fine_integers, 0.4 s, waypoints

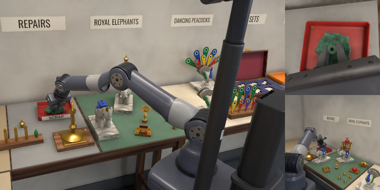R 826 164 30, 55 -5 -83, -9 -100 0, 23. Base. Camera -399 838 807, 61 -66 -45, -70 -71 8
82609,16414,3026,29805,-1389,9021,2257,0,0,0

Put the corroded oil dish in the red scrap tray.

82548,16420,3021,29808,-1388,8997,4354,-8,15,1
